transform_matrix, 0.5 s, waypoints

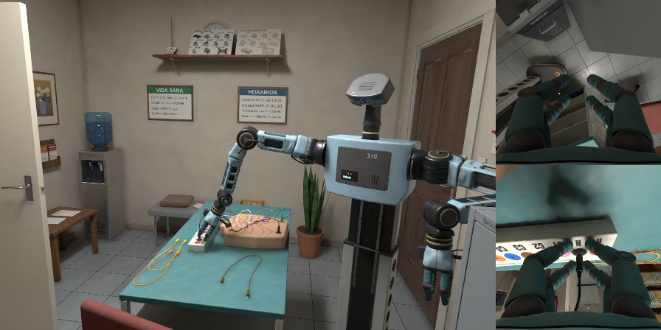R 293 -655 64, 23 -39 -89, 88 47 3, 16, tips 18 -15 131, 19 17 131, -19 12 131, -19 -10 131. L 367 322 207, 0 10 -100, 100 1 0, 24, tips 19 20 131, 19 -20 131, -19 -20 131, -19 20 131. Base. Camera 1286 401 693, -77 -61 -19, -63 78 2
right matrix: -0.403 0.885 0.234 0.293 0.793 0.465 -0.393 -0.655 -0.456 0.027 -0.889 0.064; gripper: 0.016; thumb: 0.018 -0.015 0.131; index: 0.019 0.017 0.131; middle: -0.019 0.012 0.131; ring: -0.019 -0.010 0.131
left matrix: -0.005 1.000 -0.004 0.367 0.995 0.005 0.099 0.322 0.099 -0.003 -0.995 0.207; gripper: 0.024; thumb: 0.019 0.020 0.131; index: 0.019 -0.020 0.131; middle: -0.019 -0.020 0.131; ring: -0.019 0.020 0.131
base: 0.000 0.000 0.000

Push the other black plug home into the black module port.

right matrix: -0.395 0.887 0.240 0.294 0.797 0.461 -0.389 -0.655 -0.456 0.038 -0.889 0.052; gripper: 0.019; thumb: 0.018 -0.019 0.130; middle: -0.019 -0.003 0.125; ring: -0.019 0.008 0.123
left matrix: -0.005 1.000 -0.007 0.368 0.995 0.005 0.102 0.319 0.102 -0.006 -0.995 0.207; middle: -0.019 -0.020 0.132
